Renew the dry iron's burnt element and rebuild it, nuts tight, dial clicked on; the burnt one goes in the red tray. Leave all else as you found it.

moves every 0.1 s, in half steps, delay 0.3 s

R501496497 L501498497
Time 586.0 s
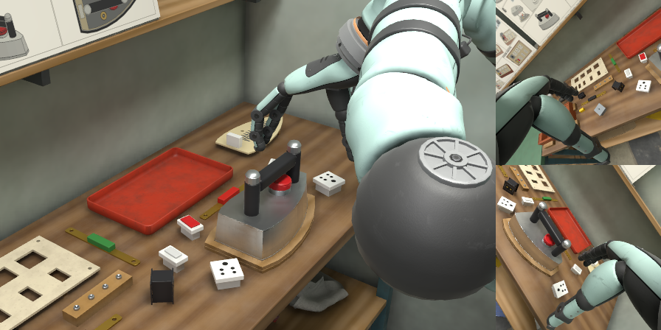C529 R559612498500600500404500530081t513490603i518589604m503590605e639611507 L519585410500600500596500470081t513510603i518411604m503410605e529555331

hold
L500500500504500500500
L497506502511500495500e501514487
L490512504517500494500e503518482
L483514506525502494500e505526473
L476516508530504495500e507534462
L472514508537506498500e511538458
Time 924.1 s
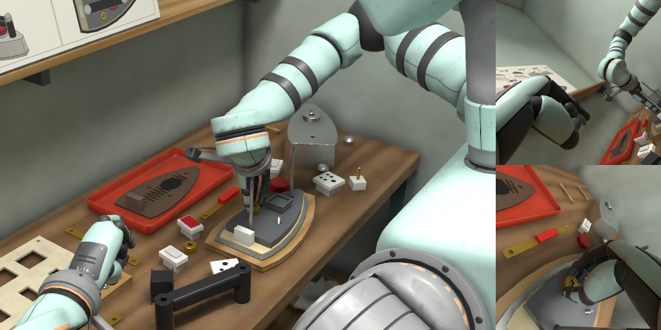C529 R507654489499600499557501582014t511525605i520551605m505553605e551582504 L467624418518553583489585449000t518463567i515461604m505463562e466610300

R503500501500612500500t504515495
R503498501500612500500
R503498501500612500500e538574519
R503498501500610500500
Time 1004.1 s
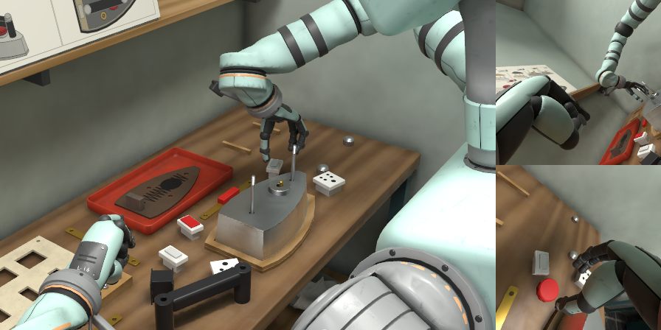C529 R519651522500600500581500559050t513508605i520570605m506571605e566573510 L467624418518553583489585449000t518463567i515461604m505463562e466610300

hold
R502498499
hold
R502506499
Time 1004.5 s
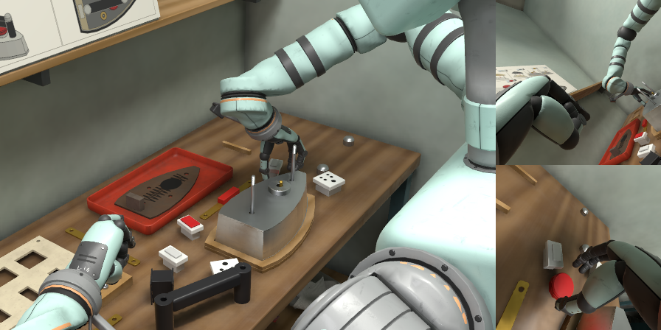C529 R520657522500600500581500559050t513508605i520570605m506571605e565577511 L467624418518553583489585449000t518463567i515461604m505463562e466610300

R503522501
R503530501
R504528500
R504518500
hold
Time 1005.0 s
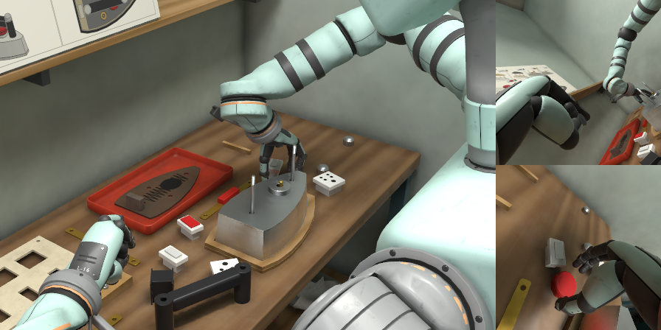C529 R520660522500600500581500559050t513508605i520570605m506571605e564580511 L467624418518553583489585449000t518463567i515461604m505463562e466610300

hold
hold
R503502501t499503500i499497500m499498501
R503500501t500509500i500492500m500492501
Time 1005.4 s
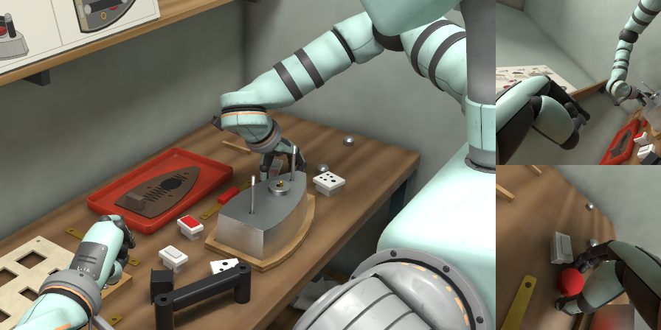C529 R520663522500600500581500559050t513508605i520570605m506571605e564581511 L467624418518553583489585449000t518463567i515461604m505463562e466610300

R502498499t500512500i500488500m500488500
Rt500512500i500488500m500488500
R502500499t500509500i500494500m500489500
Rt500506499i499497499m500500499
Rt501515496i499494498m499496498
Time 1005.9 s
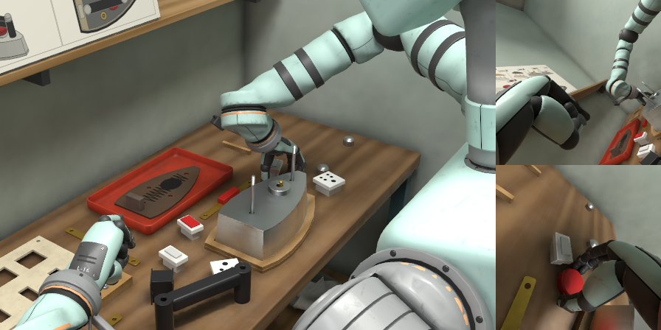C529 R520663522500600500581500559035t513515605i520562606m506564605e564581511 L467624418518553583489585449000t518463567i515461604m505463562e466610300

Rt502522493i498490497m499493496
hold
R503496501t502522494i498487497m500490497
R503480501t502521494
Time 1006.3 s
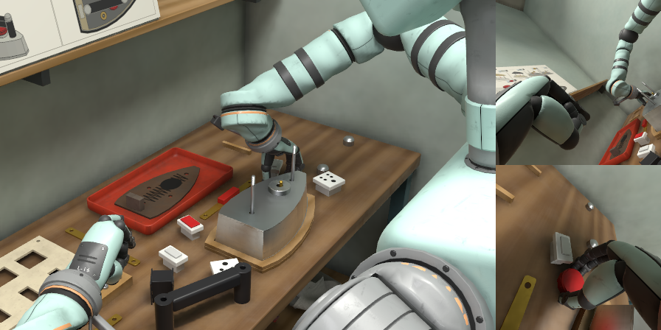C529 R520663522500600500581500559032t513517605i520561605m505562605e564581511 L467624418518553583489585449000t518463567i515461604m505463562e466610300

R502456499
R502428496
R502408496
R503394493499504498500
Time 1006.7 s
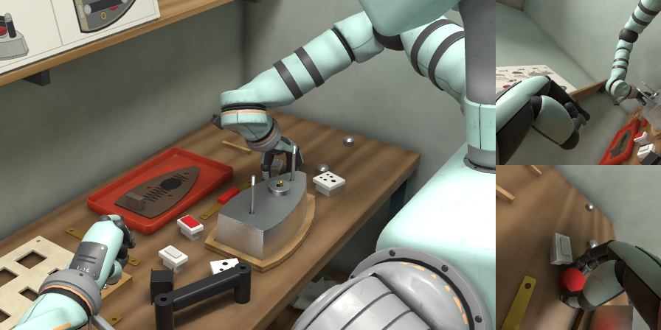C529 R520660523500600500581500559031t513518604i520561605m505562605e565578511 L467624419518553583489585449000t518463567i515461604m505463562e466610300

R503388489499508498500
R500386481500510500500
R499390472502516499500
R500400460501526497500
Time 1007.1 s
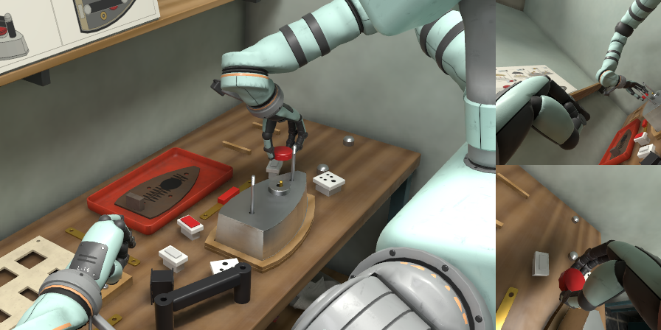C529 R520640521500600500582500557031t513518604i520561605m505562605e569565509 L467624418518553583489585449000t518463567i515461604m505463562e466610300

R499418442499534498500e485466476
R499454427499544498500
R498496418499550498500
R498540426499546498500
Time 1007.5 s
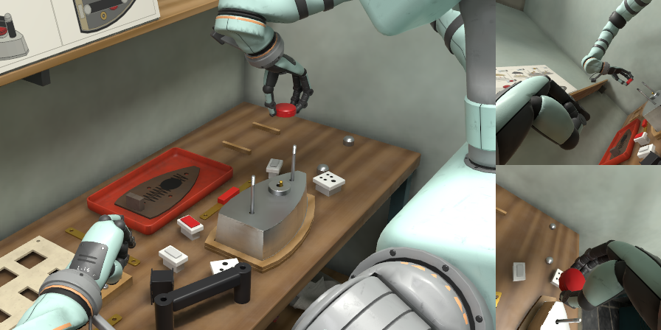C529 R519617514499600500590500544031t513518604i520561605m505562605e569553503 L467624418518553583489585449000t518463567i515461604m505463562e466610300

R499574439497538499500
R500592460498526501500
R502594477498516501500
R504576488
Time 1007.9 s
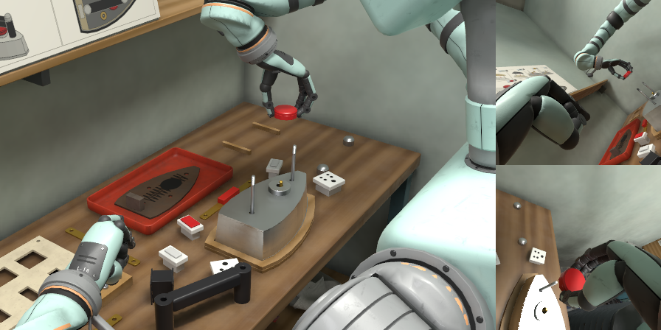C529 R519620498500600501599500512031t513518604i520561605m505562605e564562505 L467624418518553583489585449000t518463567i515461604m505463562e466610300

R503552493
R502526496
hold
hold
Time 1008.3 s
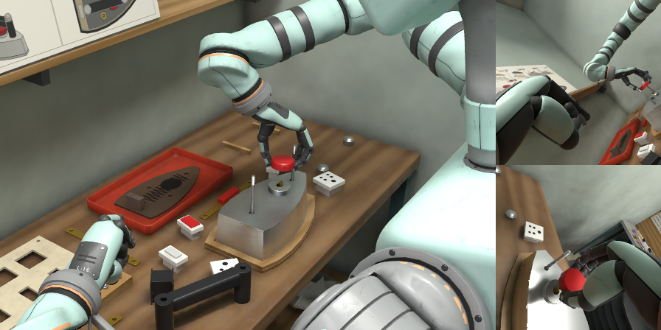C529 R518638494500600500600500502031t513518604i520561605m505562605e561574509 L467624419518553583489585449000t518463567i515461604m505463562e466610300

hold
R501504502503500501500
R502512503506500501500
R501516502
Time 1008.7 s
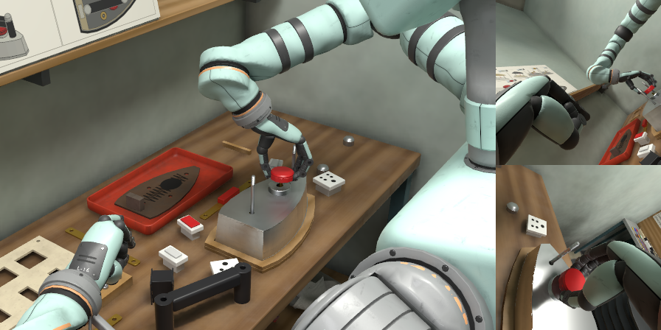C529 R518641493500600500600500502031t513518604i520561605m505562605e561575509 L467624418518553583489585449000t518463567i515461604m505463562e466610300

R503514501
R503506501
R502500499t501521494
hold
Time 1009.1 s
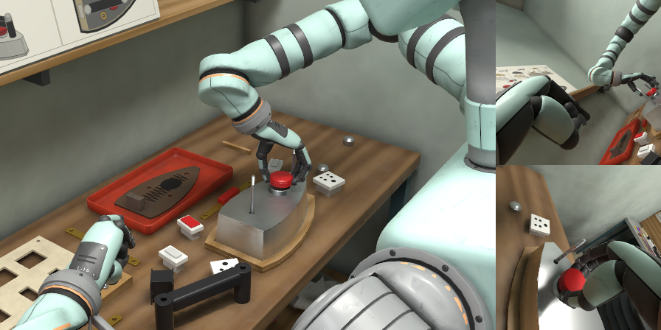C529 R518644494499600502600500502031t513518604i520561605m505562605e560577509 L467624418518553583489585449000t518463567i515461604m505463562e466610300

Rt500519495i499489497m500492498
Rt501515497i499491499m500493499
Rt500505500i500497500m500498500
Rt501500500i500501500m500501500
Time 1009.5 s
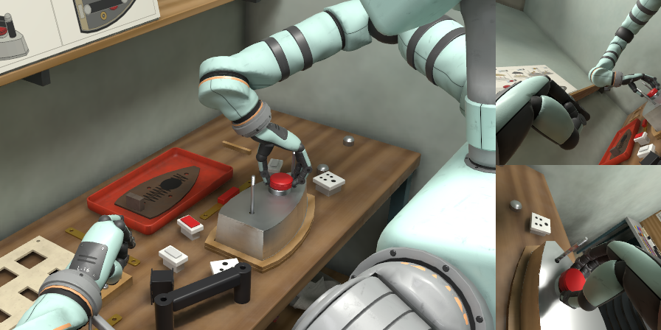C529 R518644494499600502600501502031t512518604i520561605m505562605e560577509 L467624418518553583489585449000t518463567i515461604m505463562e466610300

Rt501499500i500501500
Rt501499500i500502500m500502500
Rt501498500i499502500m500502500
Rt500498500i499503500m500503500
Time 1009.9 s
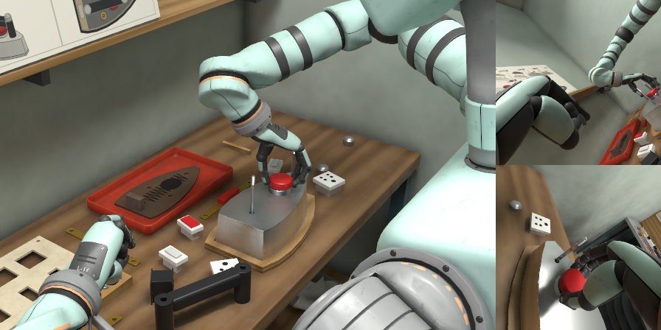C529 R518644494499600502600501502034t512516604i520562605m505563605e560577509 L467624418518553583489585449000t518463567i515461604m505463562e466610300

hold
Rt500498500i500501500m500501500
Rm500499500
R503494501m500499500
R503480501i500501500
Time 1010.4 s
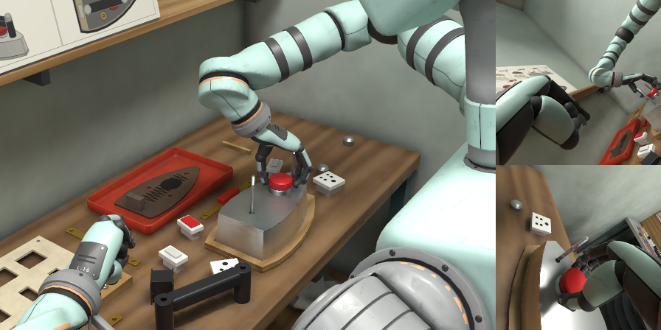C529 R518644494499600502600501502039t512514604i520565605m505566605e560577509 L467624418518553583489585449000t518463567i515461604m505463562e466610300

R499468498
R483474496
R467488497497500499500
R472504496496500498500
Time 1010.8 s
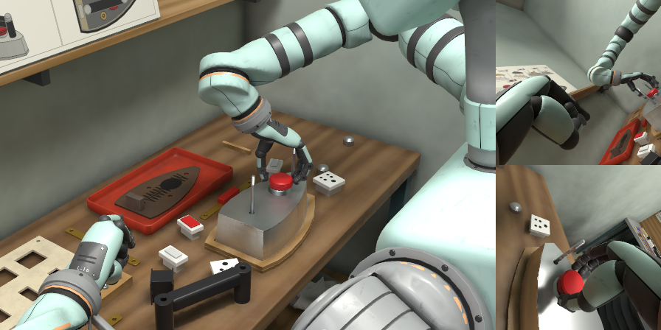C529 R518641494499600502600501502040t512513604i520565605m505565605e561575509 L467624418518553583489585449000t518463567i515461604m505463562e466610300

R485514498497500499500
R496520500
R501524502
R501524502i500498500
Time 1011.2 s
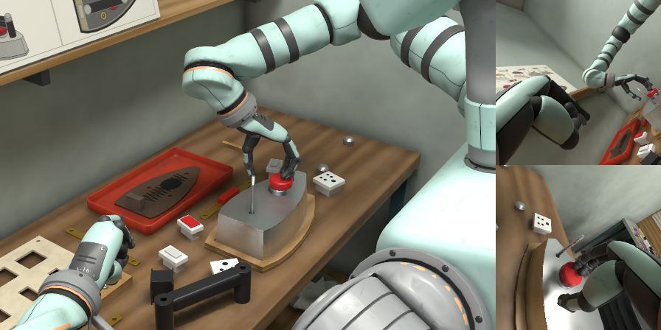C529 R512641493501600500600499502041t512513604i520567605m505566605e555575506 L467624418518553583489585449000t518463567i515461604m505463562e466610300

Ri500498501
Rm500500501
Rm500500502
Ri499497501m499499502
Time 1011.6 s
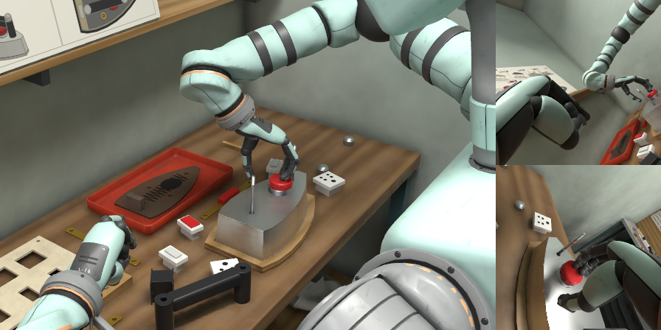C529 R512641493502600501600498502041t512513604i520567605m506566604e554575505 L468624418518552583489585449000t518463567i515461604m505463562e466610300

R502514503
R502504503i499496501
R501494502
R501486502
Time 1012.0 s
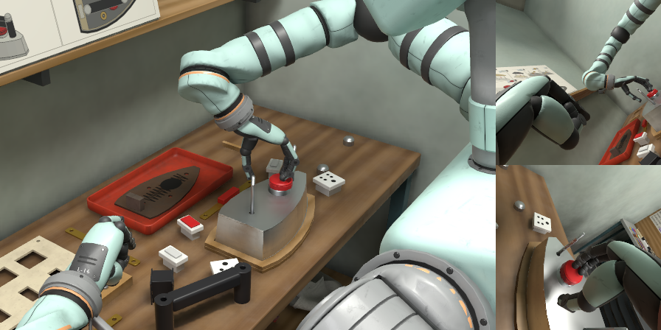C529 R512641493502600501600498502041t512513604i520567605m506566605e554575505 L467624418518553583489585449000t518463567i515461604m505463562e466610300

R503486501i500499500
Ri500501499m500500499
Ri500502499
hold
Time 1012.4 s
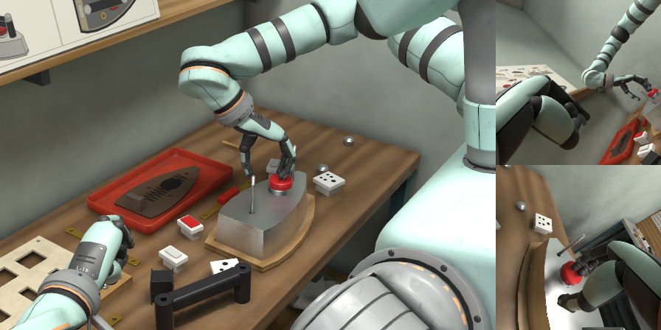C529 R512639493501600500600499502039t512513604i520564606m505565606e555574505 L467624419518553583489585449000t518463567i515461604m505463562e466610300

hold
hold
hold
R503498501
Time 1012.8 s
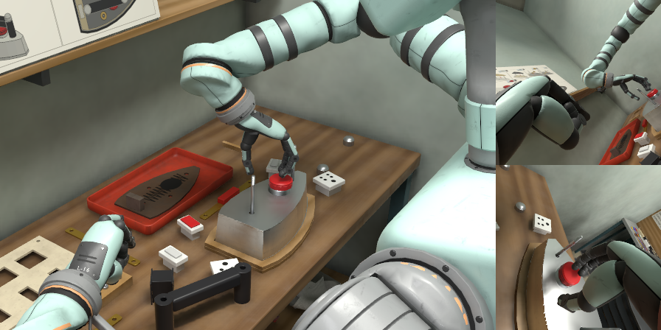C529 R512639493500600500600500502040t512513604i520565605m505565605e555574506 L467624418518553583489585449000t518463567i515461604m505463562e466610300

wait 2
R501478497500502500500t500502500i500498500m501498500
R499454491500504500500t501509499i500496500m500496499
R495436473500512500500t500502500i500498500m500498500
R485430450500524500500t501511498i500495499m500495499
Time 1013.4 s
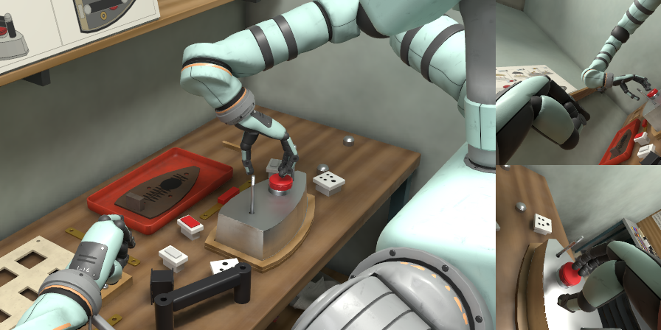C529 R512637493500600500600500502040t512513604i520565605m505565605e556573505 L467624418518553583489585449000t518463567i515461604m505463562e466610300

R473448423500538500500t500497500i500501500m500501500e468508483
R465474399500548500500e458544486
R461494390499552498500m500503501e453566485
R461504390497554499500
